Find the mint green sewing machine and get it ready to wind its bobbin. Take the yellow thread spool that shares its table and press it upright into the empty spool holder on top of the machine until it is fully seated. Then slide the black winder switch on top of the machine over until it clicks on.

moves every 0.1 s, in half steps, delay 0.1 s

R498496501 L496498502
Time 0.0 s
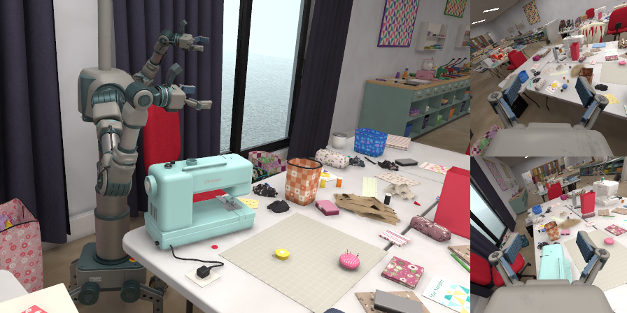C519 R479566560579508561557526422096e412636538 L463536764598507484482535408096e372595803

E509501
E530505
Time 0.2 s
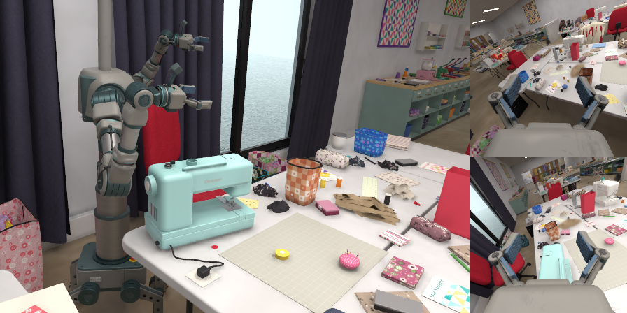C519 R479566560579508561557527422096e412636538 L463536764598507484482535408096e372595803

R496498500 E562510
E595515
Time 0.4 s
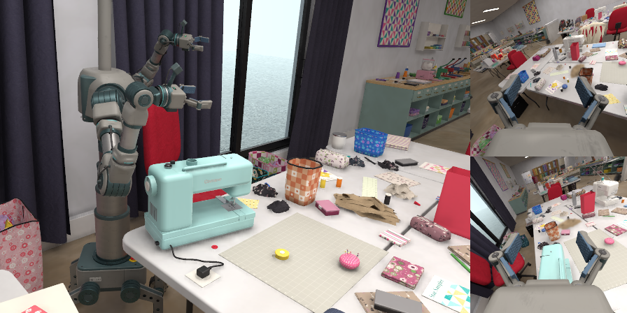C519 R479566560579508561557527422096e412636538 L463536764598507484482535408096e372595803

E623519
E641522
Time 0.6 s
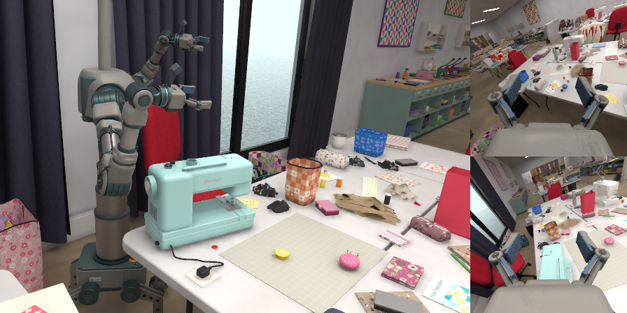C519 R479566560579508561557527422096e412636538 L463536764598507484482535408096e372595803

E647523
E641522
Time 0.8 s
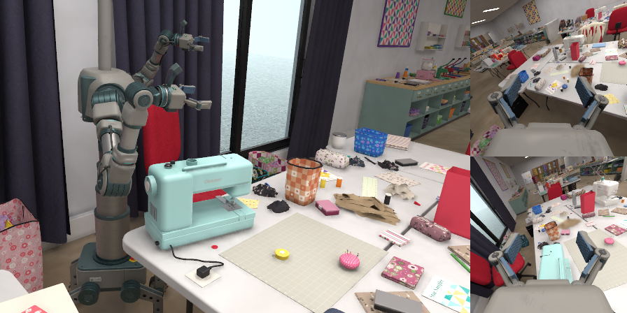C519 R479566560579508561557527422096e412636538 L463536764598507484482535408096e372595803

E623519
E595515
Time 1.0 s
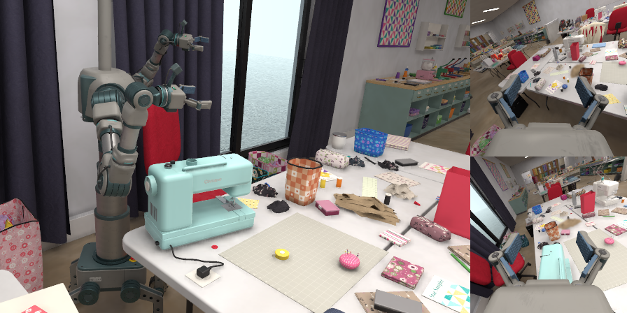C519 R479566560579508561557527422096e412636538 L463536764598507484482535408096e372595803

E560510
hold
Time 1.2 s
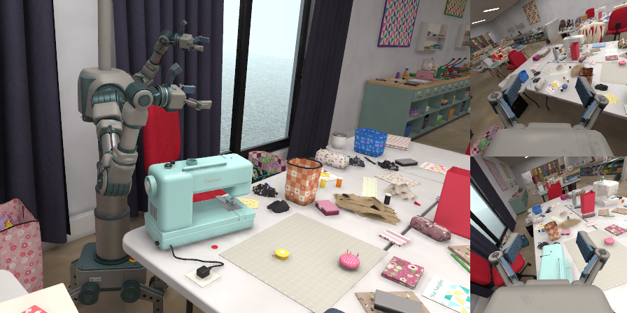C519 R479566560579508561557526422096e412636538 L463536764598507484482535408096e372595803

hold
hold
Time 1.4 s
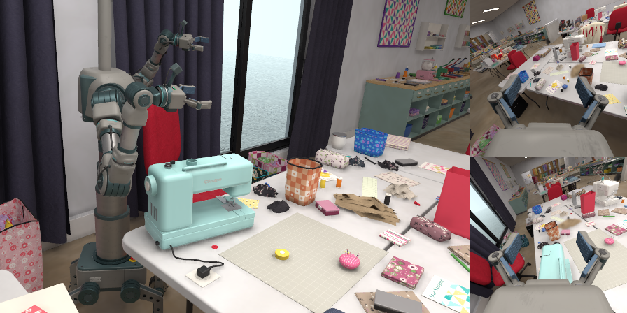C519 R479566560579508561557526422096e412636538 L463536764598507484482535408096e372595803

hold
hold
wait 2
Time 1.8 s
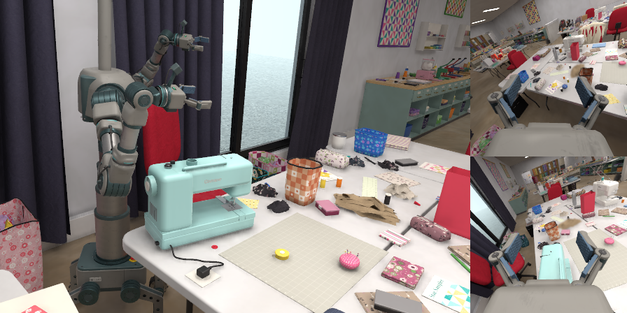C519 R479566560579508561557526422096e412636538 L463536764598507484482535408096e372595803

B501500497
B502501490
B504502480
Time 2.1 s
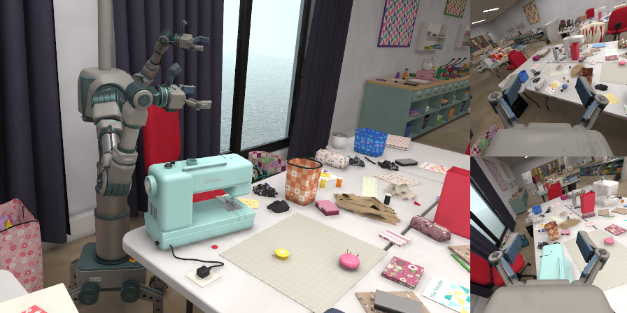C519 R479566559579508561557526422096e412636538 L463536763598507483482535408096e372595803

B505503471
B507503464
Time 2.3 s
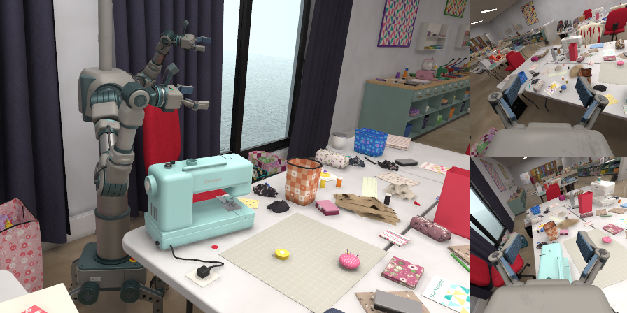C519 R476566556581508557554526420096e406636537 L468536760598507479478535409096e381595804

B509504455
B510504448
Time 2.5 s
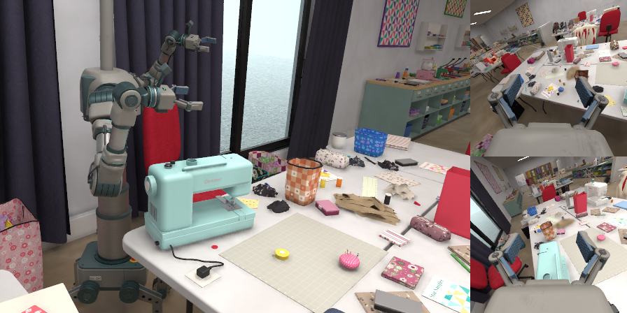C519 R472566552584508554550526418096e404636536 L474536757597507475474535410096e386595804

B511505441
B513505435
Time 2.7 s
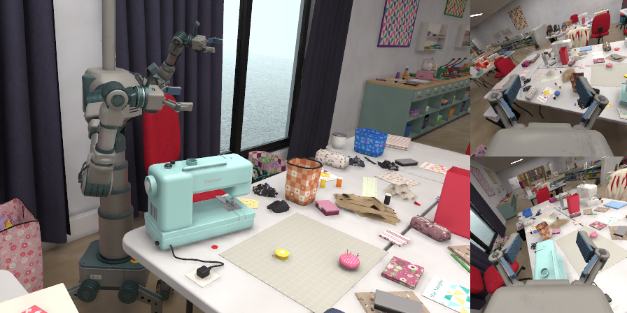C519 R466566546588508547544526414096e396636535 L483536750594507468468535412096e399595804

B514506429
B515506425
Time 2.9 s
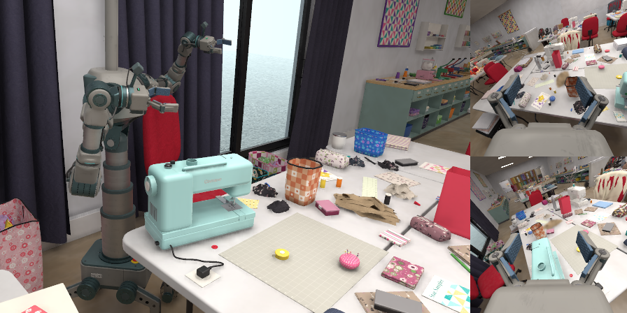C519 R454566537593508536533526409096e381636535 L496536737590507457457535417096e424595800

B515506421
B516506420
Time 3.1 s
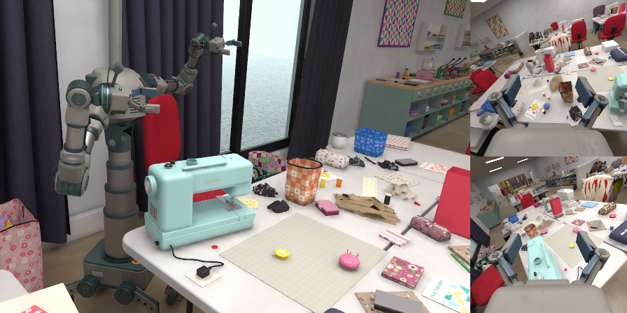C519 R442566530596508525522526406096e369636537 L507536724584507446448535422096e443595794

L496496499 B516506419
B516506418
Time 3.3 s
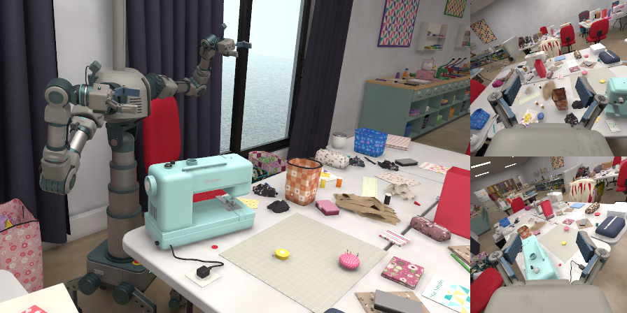C519 R429566524599508513511526404096e357636539 L517536709577507437439535429096e462595786

B516506418
B516506420
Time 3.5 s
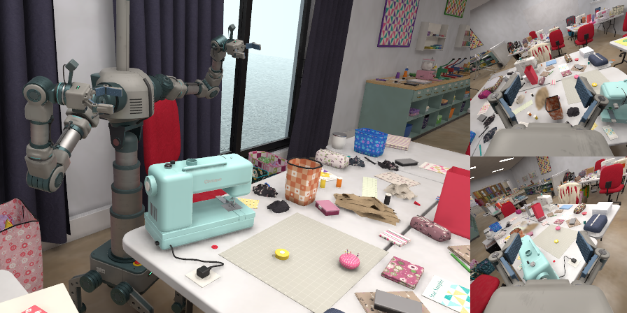C519 R418566520600508504502526404096e351636541 L523536696571507430432535435096e472595781

B515506423
B514506426
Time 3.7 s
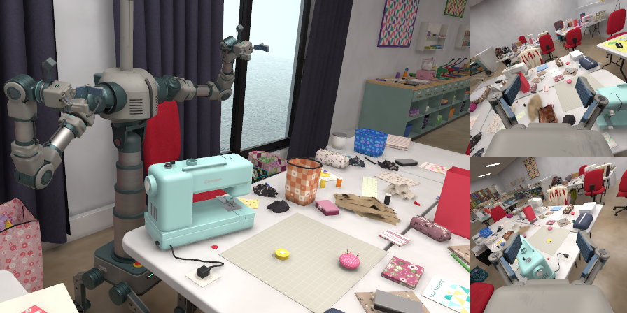C519 R404566517599508492490526404096e340636546 L530536679562507422425535444096e489595769

B514506430
B513505435
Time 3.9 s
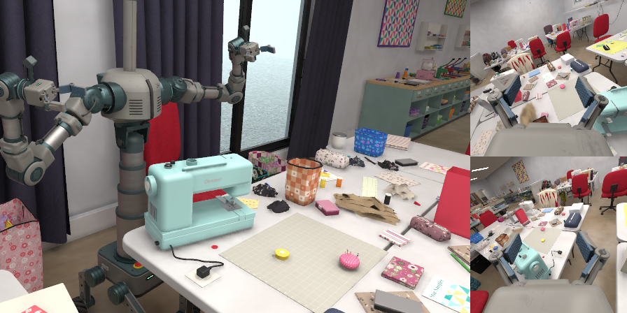C519 R387566516597508478477526406096e326636555 L534536658550507414418535455096e509595751

B511505442
B510504449
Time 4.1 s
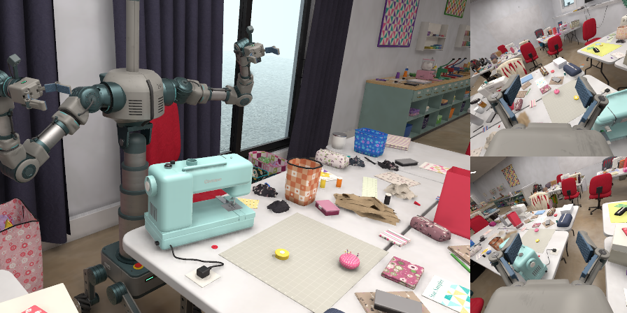C519 R376566516595508469468526409096e319636561 L536536644542507409414535463096e519595739

B508503456
B507503464
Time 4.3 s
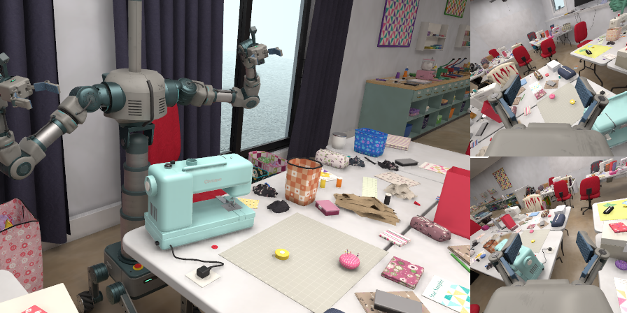C519 R367566518592508462461526412096e314636566 L536536633535507407411535469096e526595730

B505503473
B504502481
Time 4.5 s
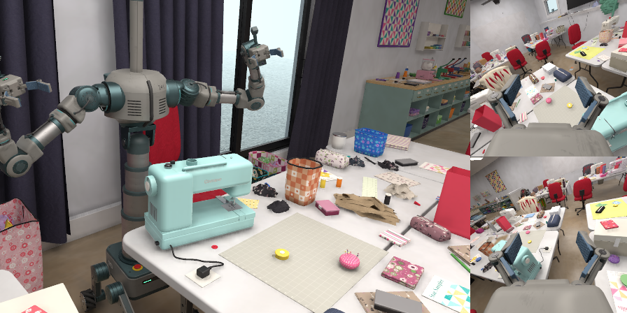C519 R363566518591508458458526413096e312636568 L536536627531507405410535473096e528595727

B502501491
B500505497
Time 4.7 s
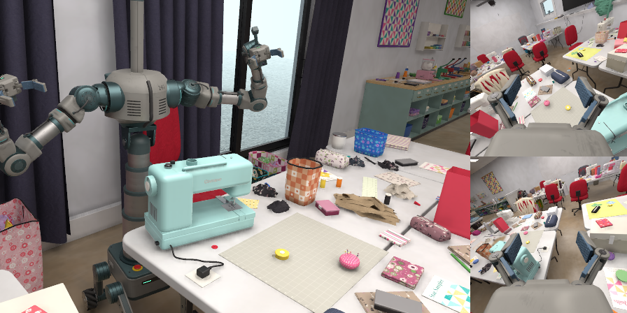C519 R359566519589508455455526415096e310636570 L535536622528507404409535476096e532595721

B499517499
B500532497
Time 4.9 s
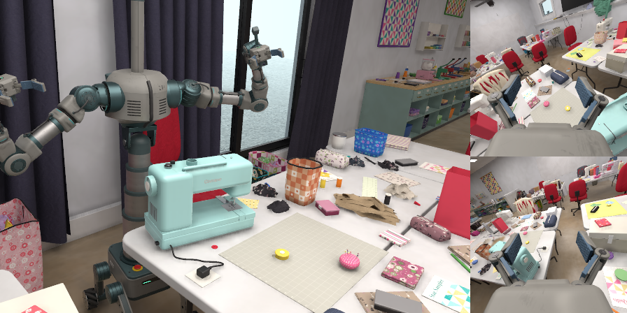C519 R358566519589508455455527415096e312636572 L535536622528507404409535476096e534595723

B500546495
B499554495
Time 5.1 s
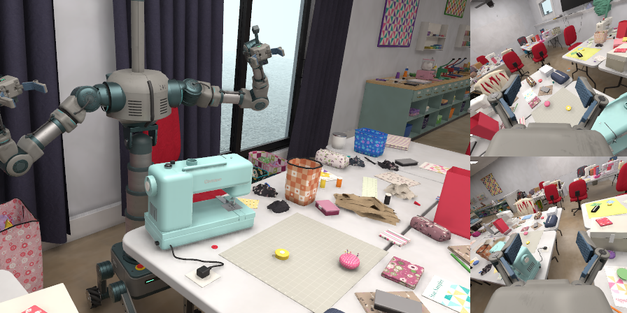C519 R362567523589507455455528415096e318635578 L539535624527507404410536477096e541595728

B499556495
B500551495
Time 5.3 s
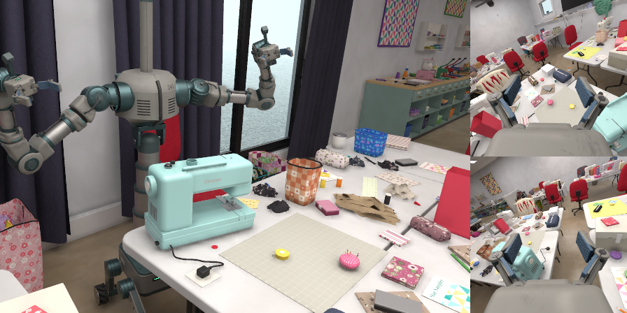C519 R370566530589507454454527415096e323635582 L548535630527507404409535477096e546596732

B500540495
B499525497
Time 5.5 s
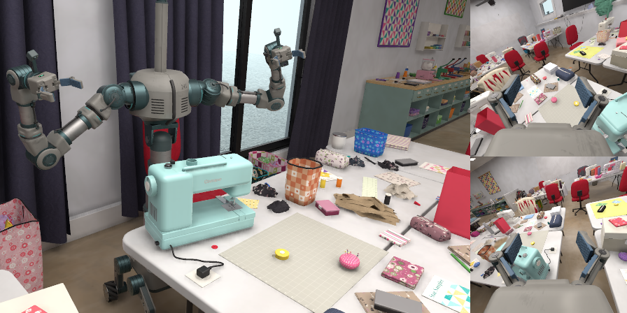C519 R382565540588508453453525416096e332635590 L561536639526507404409534478096e556596738

R476508484
hold
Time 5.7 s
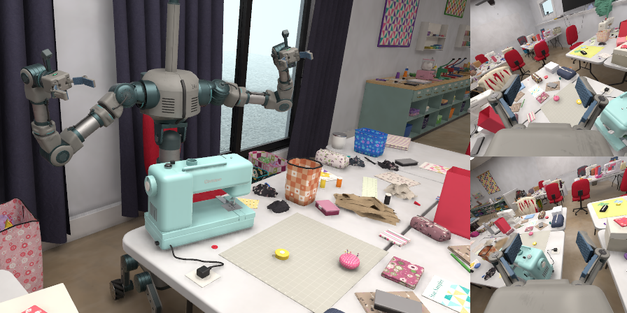C519 R388564545588508453452525416096e337636595 L568537643525507403408534478096e563594739

hold
hold
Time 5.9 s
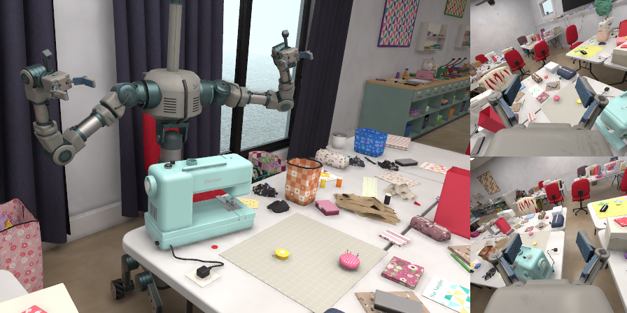C519 R385565543588508453452526416096e337636595 L565537642525507403409534479096e563594739

hold
hold
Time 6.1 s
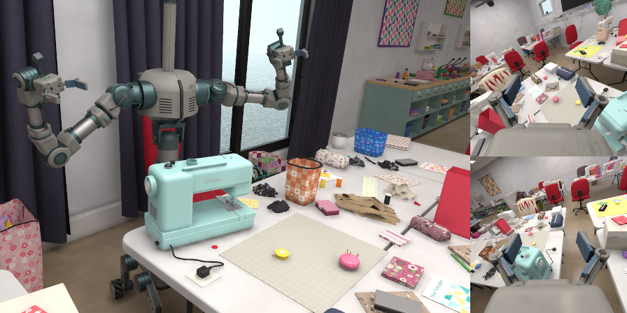C519 R381567540588507453453527416096e336636594 L560535638525507403409536479096e562595739

hold
hold
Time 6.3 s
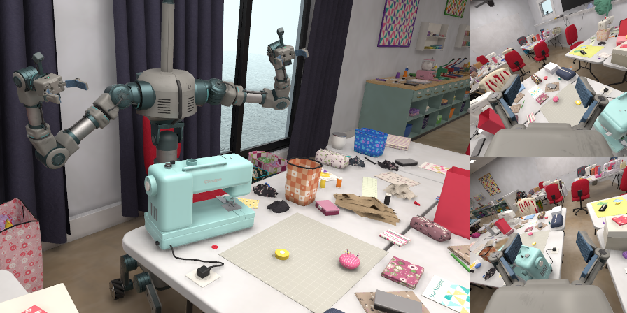C519 R383566542588508453453527416096e336636595 L562536640525507403409535479096e562595740

hold
hold
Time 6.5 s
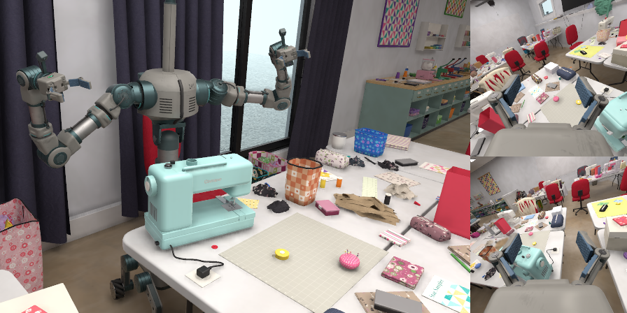C519 R384565543588508453453526416096e337636595 L564536641525507403409535479096e562595740

L519502494502494506462 B500500500
R496498502 L548512490505486511500
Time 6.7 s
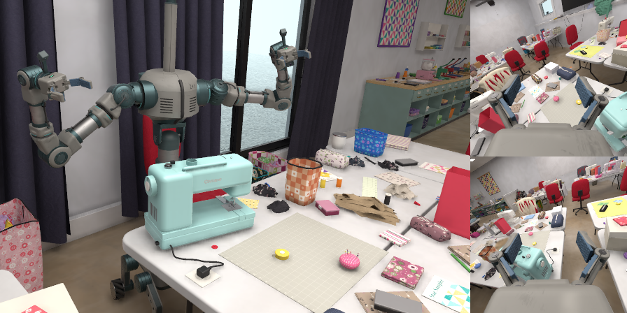C519 R384566542588508453453526416096e337636595 L564536640526507404409534478096e562595740

L571528498507480517500
L580544509511476519500
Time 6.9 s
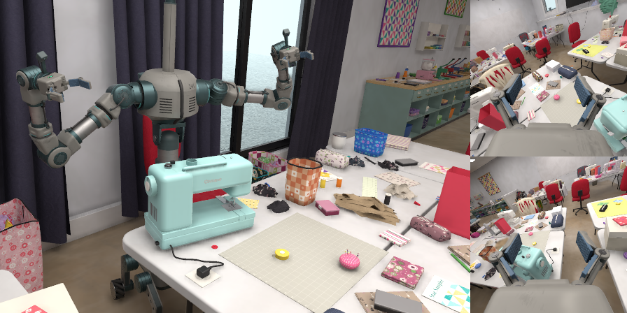C519 R384566542588508453453527416096e337636595 L571538639531511406408530473078e562595740

L576560524512474523500
L565566539512474523500e482506549
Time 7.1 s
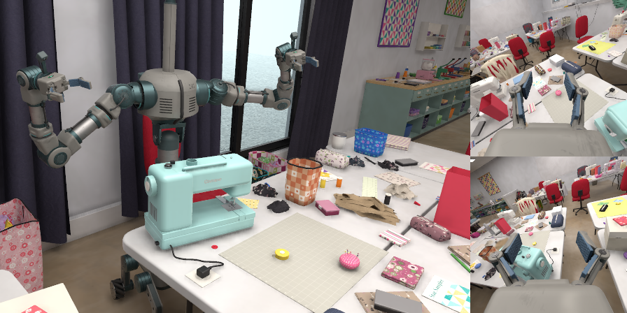C519 R384566542588508453453527416096e337636595 L580544640538518409409524466058e561594743

L554570549511474521500e484522533
L549574553511474521500e490550507
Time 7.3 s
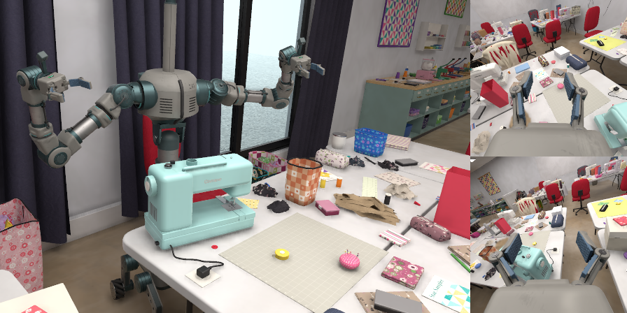C519 R384566542588508453453527416096e337636595 L586552645545525414411518459058e559597747

L543576553511474521500e490562498
L540576557512472523500
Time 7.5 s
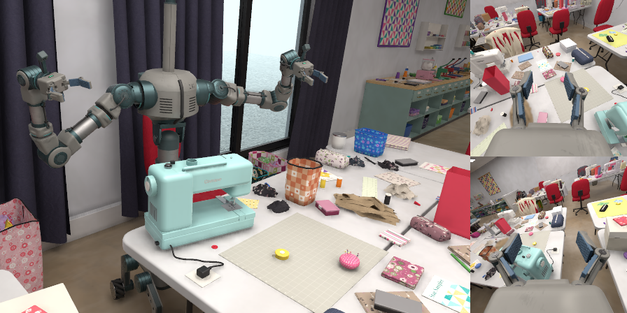C519 R384566543588508453453526416096e337636595 L591560650550532419414512451058e558604746

L535576561512472523500
L533576562511474521500
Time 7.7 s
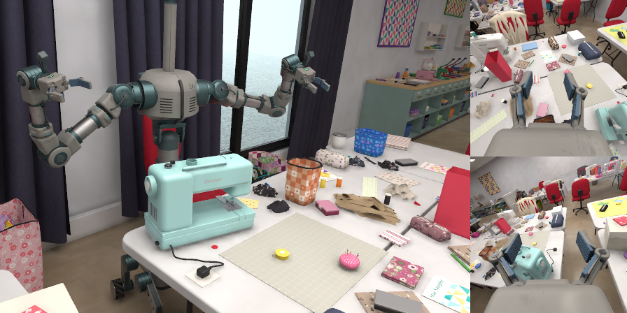C519 R384566542588508453453526416096e337636595 L595567655554537424417508445058e557607746

L531578561511474521500
L528578560512472523500
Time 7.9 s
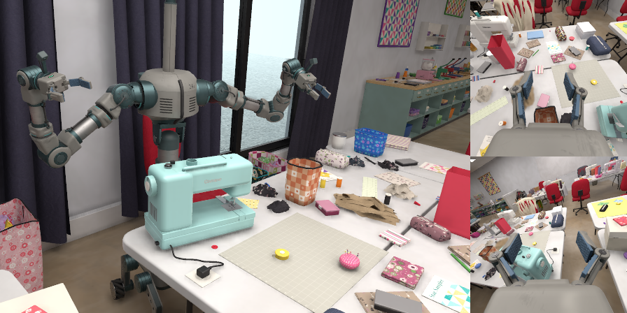C519 R384566542588508453453526416096e337636595 L598576661557545431422504438058e555614746

L526576561514472522500
L524576561514474522500
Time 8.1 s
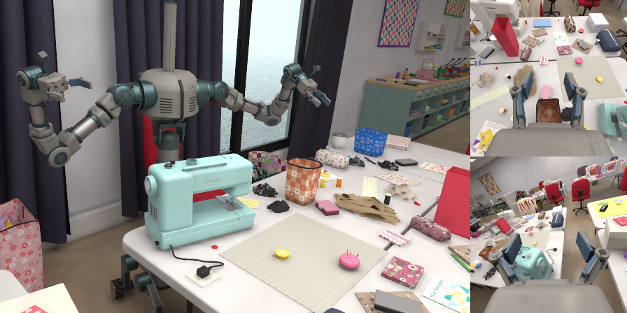C519 R384566542588508453453526416096e337636595 L602584668559552438428500431058e553619747

L524578561512474523500
L522580562512474523500
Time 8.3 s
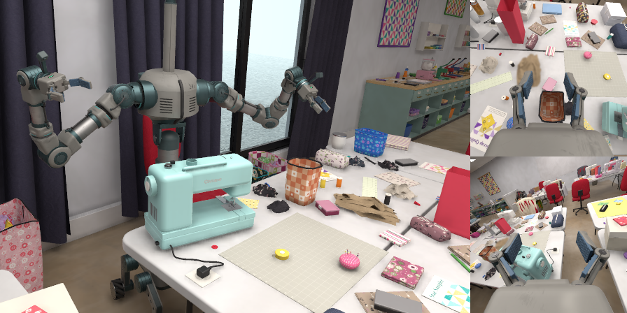C519 R384566542588508453453526416096e337636595 L604593674560560447435498424058e551623748

L522580562512474523500
L522582560512472523500
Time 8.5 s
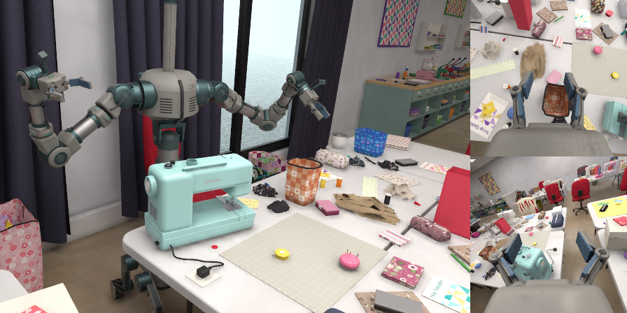C519 R384566542588508453453526416096e337636595 L607602681559567455443495418058e548627749

L520582561512472523500e478512525
L518580557512474523500e479500533
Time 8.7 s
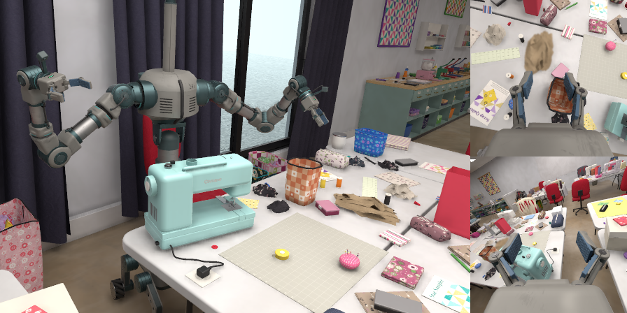C519 R384566542588508453453526416096e337636595 L609611687557574463451494413058e546629750

L518582557512474523500e482502525
L518582557511474521500e485498526
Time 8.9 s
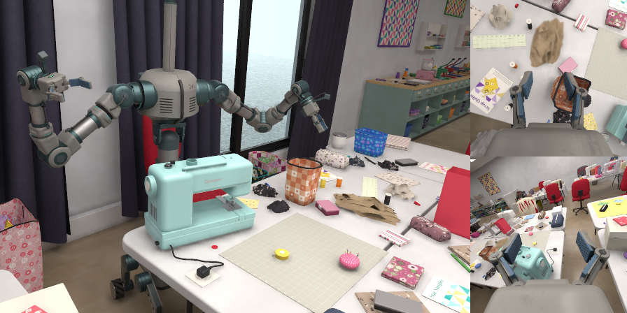C519 R384565542588508453453526416096e337636595 L612623695552581474463494407058e542630755

L517584556511474521500e487490530
L517582554511474521500
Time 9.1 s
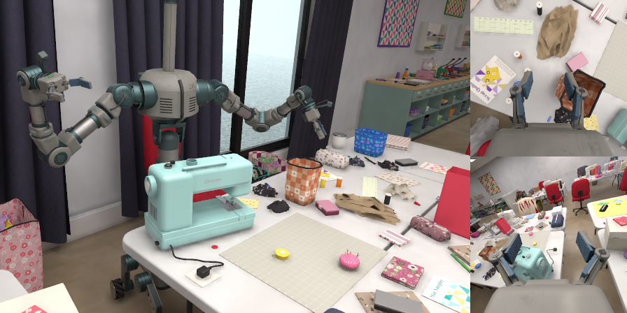C519 R384566542588508453453526416096e337636595 L614632701548586482473495404058e541629758

L516584552511476521500
L516588547511480519500
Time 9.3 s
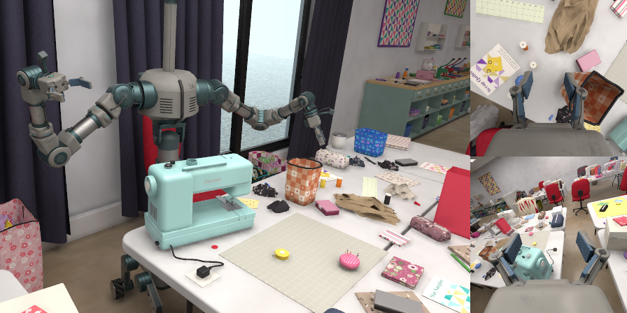C519 R384565543588508453453526416096e337636595 L615639706543589488480497402058e540629759

L517590545507488510500
L517590539
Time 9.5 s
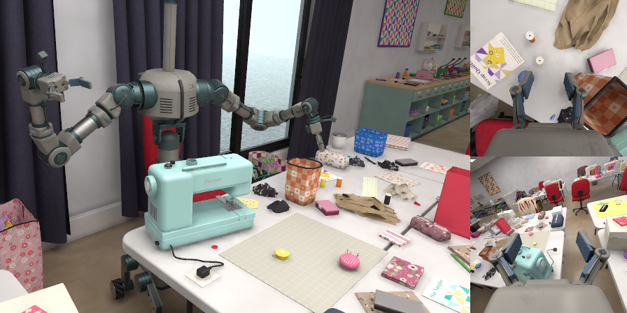C519 R384566542588508453453526416096e337636595 L618652712536593496489500401058e538631759

L515582530
L513574520
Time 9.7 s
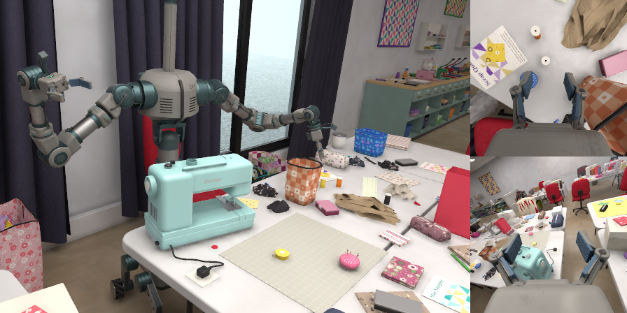C519 R384566542588508453453526416096e337636595 L619659715535594496490500401058e537632759

L512558512
L509540507
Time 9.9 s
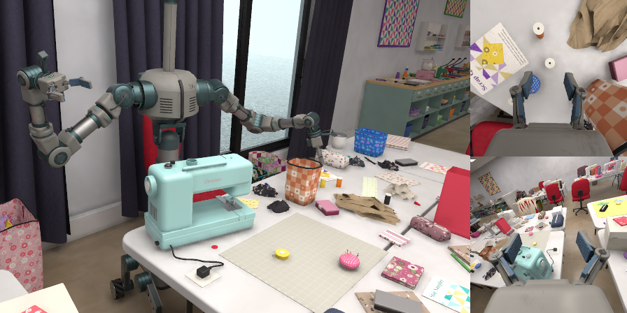C519 R384565543588508453453526416096e337636595 L620668718535594497489500401058e535635760

L503518503
L500502500
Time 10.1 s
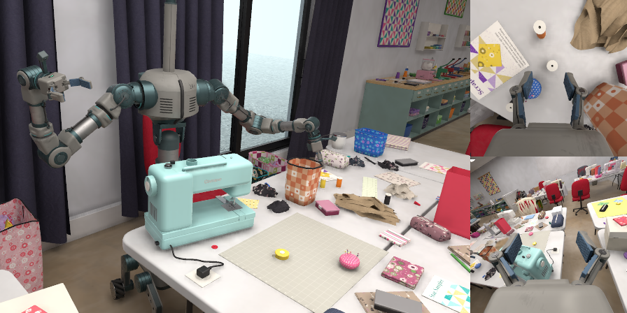C519 R384566542588508453453526416096e337636595 L622674719535593497489500401058e534636759

hold
L497496499500498500500
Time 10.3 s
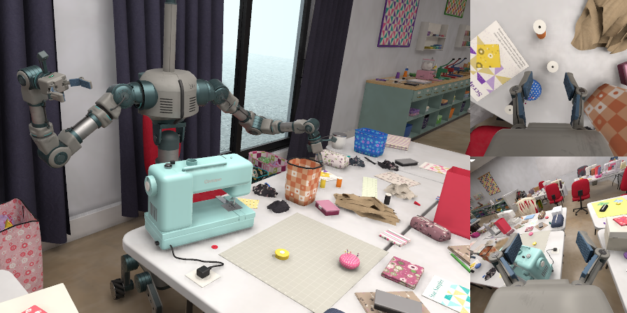C519 R384565543588508453453526416096e337636595 L622674719536593496489500401058e534636759

hold
L498496501500500500500
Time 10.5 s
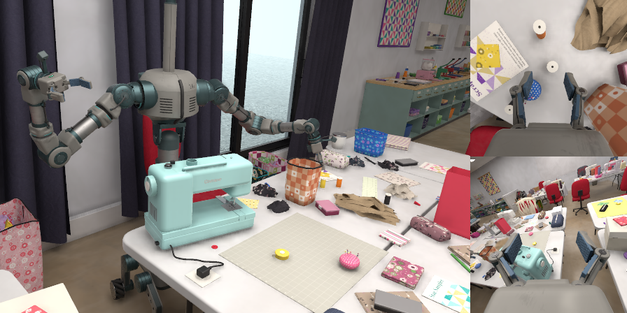C519 R384566543588508453453526416096e337636595 L622674719536593497490500401058e534636759

L498500501
L501516497
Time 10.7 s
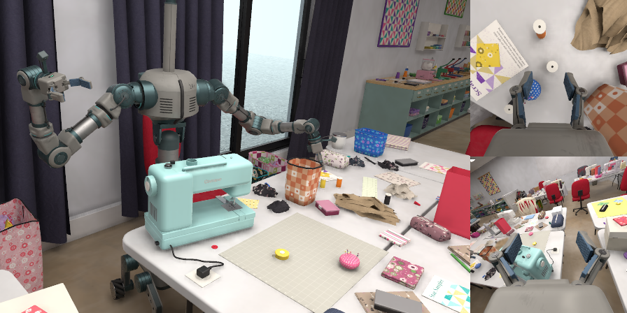C519 R384566543588508453453526416096e337636595 L622674719536593497490500401058e534636759

L503536492
L507550491
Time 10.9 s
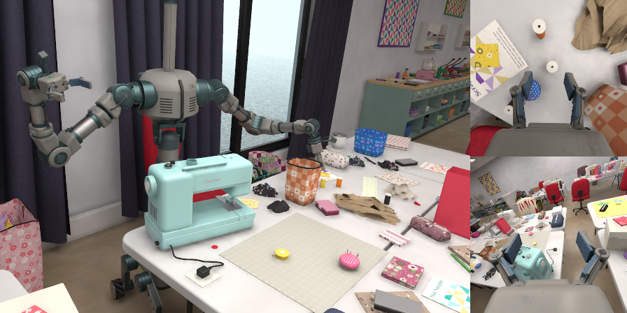C519 R384566543588508453453526416096e337636595 L622677718535593497490500401058e534637758

R498498501 L509556492e499520477
L510550493
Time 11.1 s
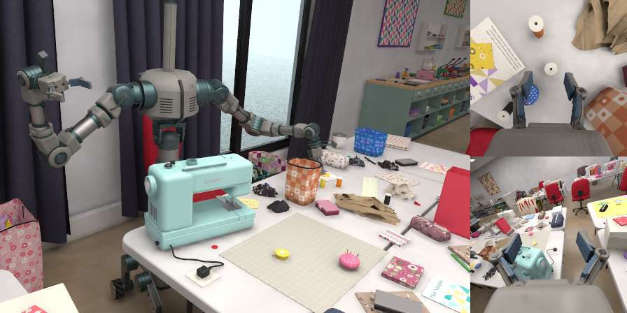C519 R384566542588508453453526416096e337636595 L623683717535594497490501401058e534639755

L511538495
L511526500
